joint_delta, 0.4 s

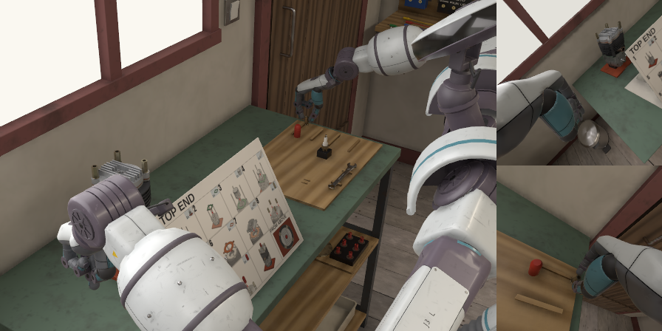R joints 78 96 -75 91 76 -28 26, 587 -781 41, 3 -1 -100, 95 -32 3, 7, tips 22 39 153, 24 77 155, 8 55 93. L joints 68 73 -20 105 87 -77 -8, 678 473 286, 0 0 -100, -87 50 0, 0, tips 29 -55 100, 26 -61 154, 8 -55 93. Torso joints 427. Base. Camera 178 1207 1038, 25 -82 -51, -95 -31 3

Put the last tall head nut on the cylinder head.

R500500500500500500500493t500504500i500494500m500500500 Lt500500500i500501500m500500500 B500500500
